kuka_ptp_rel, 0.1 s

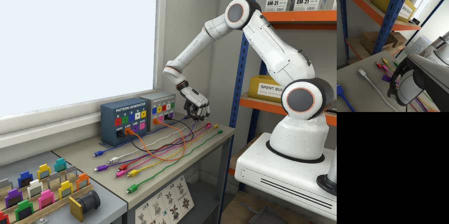R joints 11 40 91 -50 97 132, 537 -192 42, 4 -8 -100, -95 -32 -1, 0, tips 25 55 154, 26 77 156, 9 64 90, -14 60 80, -31 59 72. Torso joints 486. Base. Camera 6 783 427, 56 -77 -30, -79 -60 6

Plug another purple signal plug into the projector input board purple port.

PTP_REL {A1 -1.18, A2 -1.90, A3 2.69, A4 -1.32, A5 -2.57, A6 -0.37}
